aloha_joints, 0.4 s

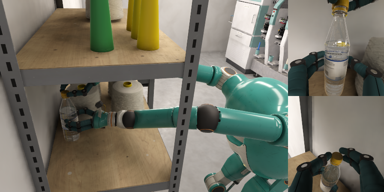R joints 126 38 -71 36 -71 29 -124, 863 -36 220, 80 55 -24, 60 -75 28, 21, tips 0 -19 144, 12 16 145, -12 23 147. L joints 132 23 -124 49 10 -35 -137, 863 -34 99, 98 -21 0, -21 -98 2, 51, tips 0 35 146, 12 -33 146, -12 -34 146. Torso joints 374. Camera 745 740 615, -19 -85 -48, -98 20 3
[2.309, 0.395, -2.166, 0.859, 0.171, -0.605, -2.392, 0.41, 0.000, 0.035, 0.146, 0.012, -0.033, 0.146, -0.012, -0.034, 0.146, 2.201, 0.668, -1.247, 0.621, -1.238, 0.508, -2.169, 0.17, 0.000, -0.019, 0.144, 0.012, 0.016, 0.145, -0.012, 0.023, 0.147, 0.374]

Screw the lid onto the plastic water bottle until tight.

[2.303, 0.392, -2.166, 0.853, 0.171, -0.601, -2.391, 0.29, 0.000, 0.017, 0.142, 0.012, -0.021, 0.144, -0.012, -0.021, 0.144, 2.348, 0.686, -1.656, 0.821, -1.819, 0.415, -1.177, 0.01, 0.000, -0.007, 0.141, 0.012, 0.009, 0.143, -0.012, 0.006, 0.142, 0.375]
